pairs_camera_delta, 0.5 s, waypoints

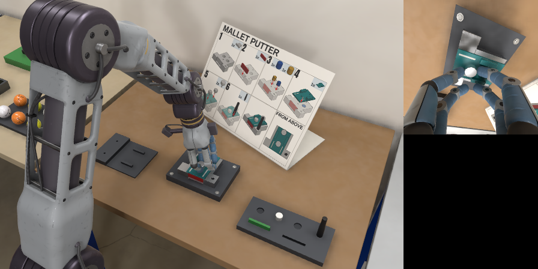R 14 77 1078, 23 74 63, 13 -67 73, 21, tips 18 -18 147, 18 19 147, -18 12 147, -18 -12 146. Base. Camera 842, -1 -74 -67

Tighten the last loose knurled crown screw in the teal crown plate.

position x=-2 y=+4 z=-4 rotation rx=+0.2 ry=+16.6 rz=+14.9 grip=-20 thumb thumb_x=+0 thumb_y=+32 thumb_z=-18 index index_x=+0 index_y=-43 index_z=-26 middle middle_x=+0 middle_y=-39 middle_z=-26 ring ring_x=+0 ring_y=+37 ring_z=-26 | base forward=+0 left=+0 turn_left=+0.0
